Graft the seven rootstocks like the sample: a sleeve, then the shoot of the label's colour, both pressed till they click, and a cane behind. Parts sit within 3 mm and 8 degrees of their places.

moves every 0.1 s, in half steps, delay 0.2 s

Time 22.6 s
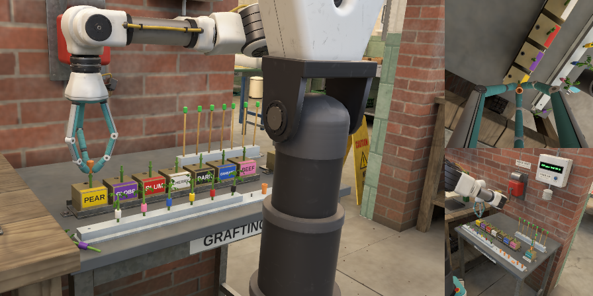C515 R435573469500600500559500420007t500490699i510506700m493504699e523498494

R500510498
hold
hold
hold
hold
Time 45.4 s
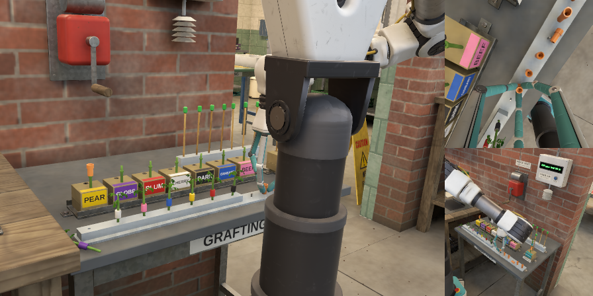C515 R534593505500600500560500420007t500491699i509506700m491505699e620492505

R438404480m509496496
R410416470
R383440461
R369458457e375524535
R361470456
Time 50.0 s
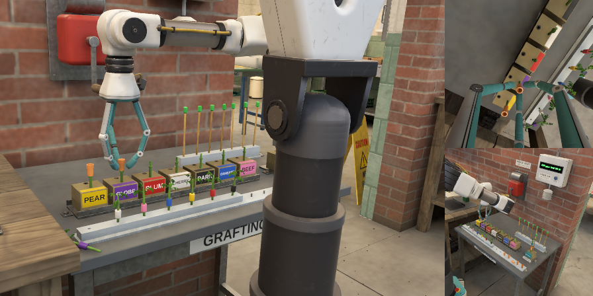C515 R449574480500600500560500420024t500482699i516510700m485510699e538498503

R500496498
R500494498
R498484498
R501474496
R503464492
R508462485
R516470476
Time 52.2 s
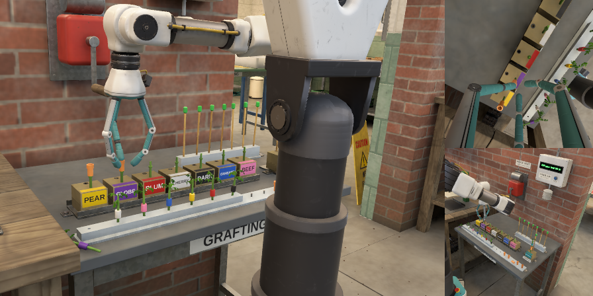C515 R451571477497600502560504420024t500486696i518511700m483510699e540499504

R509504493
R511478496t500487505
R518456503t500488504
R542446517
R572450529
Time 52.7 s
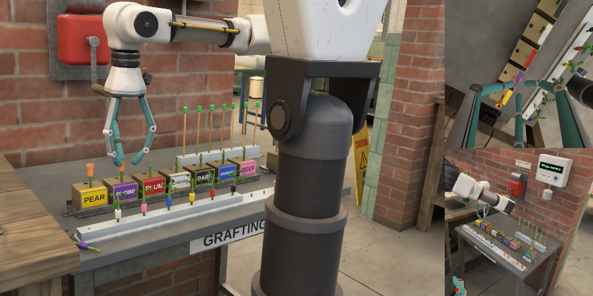C515 R452570476498600501560502420028t500481700i518511700m483510699e540499504

R604476536t500505498
R624500546t500507497
R634516549t500507497
R638524550
R638526550
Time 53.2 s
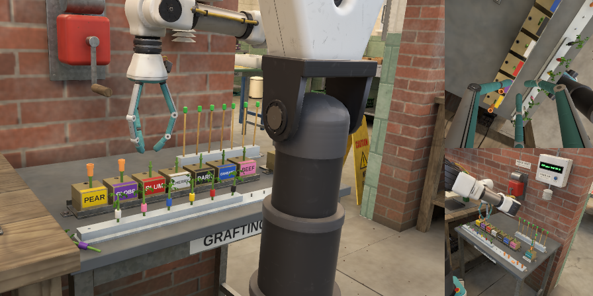C515 R466563482500600500560500420030t500476701i518511700m483510699e553496511

R638528550
R636528550
R636528552
R636528552
R638528552
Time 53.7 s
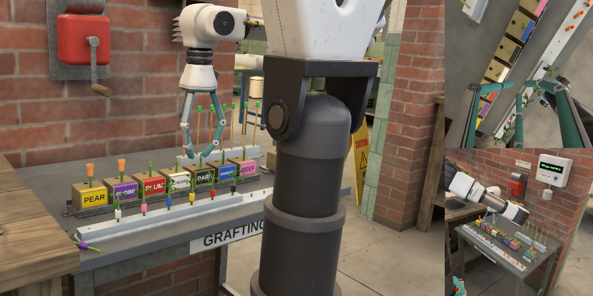C515 R493569492500600500560500420028t500479699i518511700m483510699e582495515

R638528552
R638528550
R636530550
R632534549
R615544542
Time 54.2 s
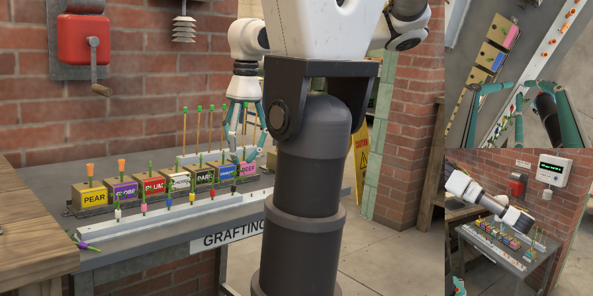C515 R520574503500600500560500420028t500479699i518511700m483510699e610489511

R592552533
R557552521
R529544509
R510530502
hold
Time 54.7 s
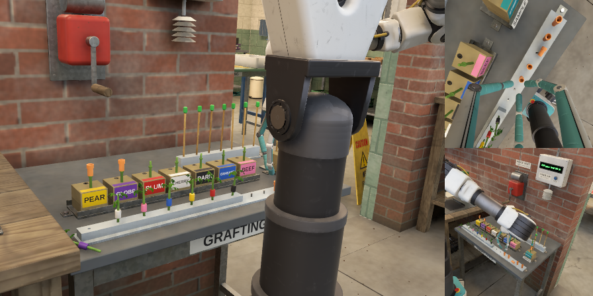C515 R541583511500600500560500420028t500479699i518511700m483510699e628484504

hold
hold
R500498498
hold
hold
hold
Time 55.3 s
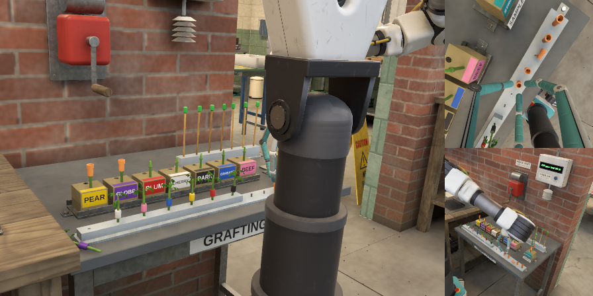C515 R542587512500600500560500420028t500479699i518511700m483510699e628485503

R498512498t500505500i495497500m504497500
R498526500
R500536498t500505500i495497500m504497500
R500532498t500505500i495497500m504498500
R500522498t500505500i495497500m504498500
Rt500505500i495497500m504498500
Rt500500499i499499500m505497500
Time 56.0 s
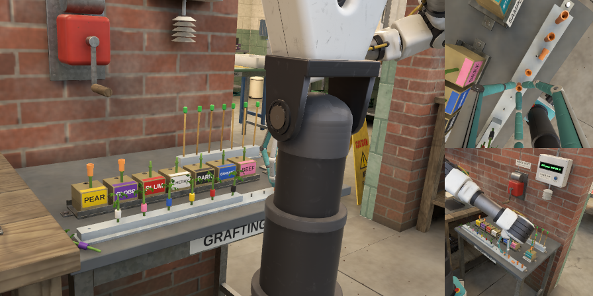C515 R542592512500600500560500420015t500486699i512507700m487507699e627487503

Rt500501499i497498498m502499499
Rt500506498i492495496m506496497
R498496498t500509498i489494496m509495496
R498482498t500507498i491495497m508496497
R495466495t500507498i490495497m509495497
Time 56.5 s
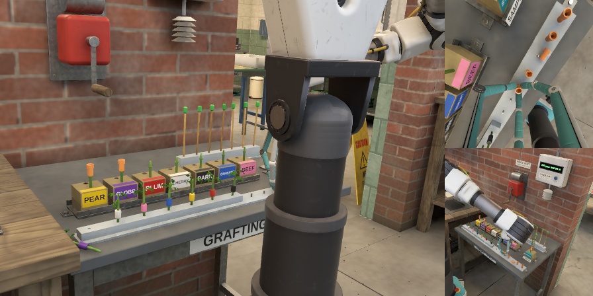C515 R542593512500600500560500420009t500489699i509505699m490505699e627487503

R475452490i490495496m509494496
R448446484i489495496
R415446477m510494496
R386450468i490495496
R368452463
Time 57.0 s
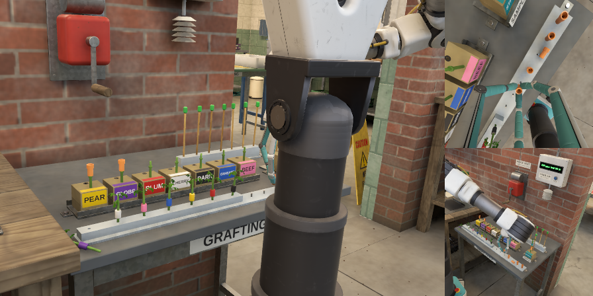C515 R540588511500600500560500420007t500491699i508504699m490505699e626486504

R360456460
R359458460e373526537
R359458460
R357458459
R359458460
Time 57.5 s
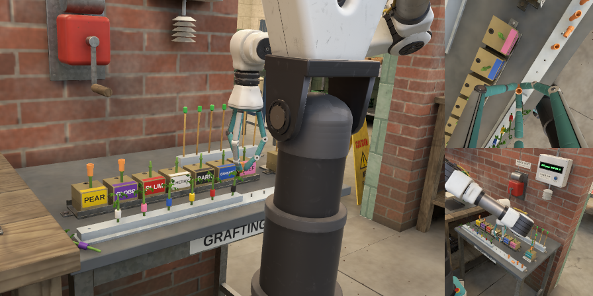C515 R519580506500600500560500420007t500491699i508504699m490505699e605493511

R359458460
R359458460
R360460460
R364462461
R380470463
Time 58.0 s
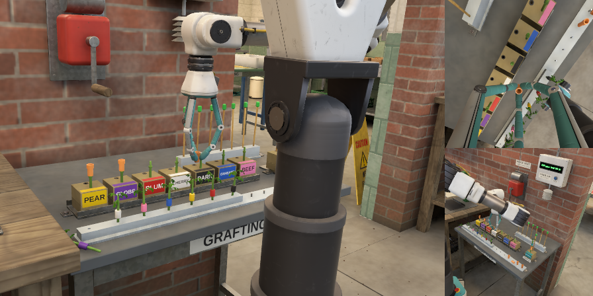C515 R488571498500600500560499420007t500491699i508504699m490505699e578496515

R401478470
R432494479
R459506488502500502500
hold
R493506495
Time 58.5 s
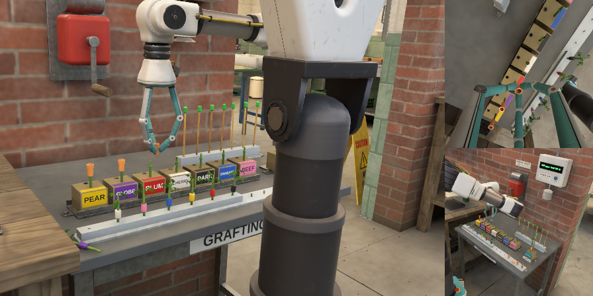C515 R466566492501600500560499420007t500491699i508504699m490505699e555495512

Rt500506498i490496496
hold
hold
R502508498
R502516500
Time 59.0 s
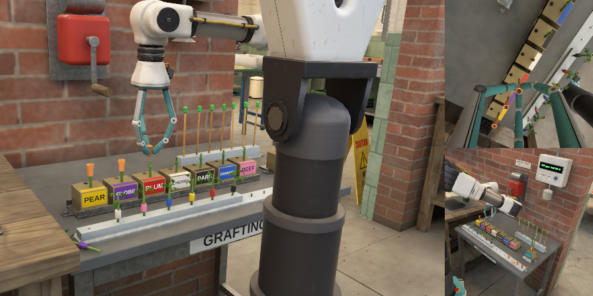C515 R464568491500600500560500420007t500491699i508505699m490505699e553496511

R502524500
R500524500
R500522498
R498518498
R498512498
